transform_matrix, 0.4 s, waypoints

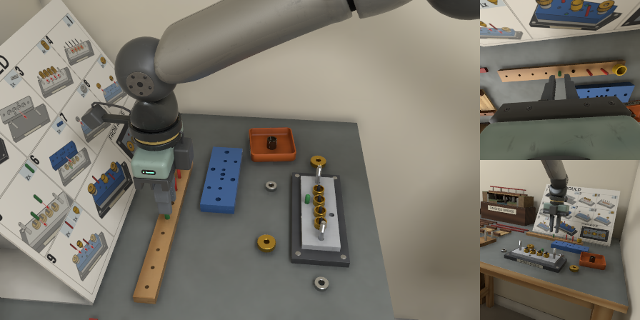R 702 -140 52, 0 1 -100, 0 -100 -1, 18. Base. Camera 546 321 532, 7 -76 -64, -100 -9 0
matrix: 1.000 0.002 0.003 0.702 0.002 -1.000 0.006 -0.140 0.003 -0.005 -1.000 0.052; gripper: 0.018
base: 0.000 0.000 0.000

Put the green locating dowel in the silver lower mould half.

matrix: 1.000 -0.001 0.004 0.701 -0.001 -1.000 0.005 -0.140 0.004 -0.005 -1.000 0.031
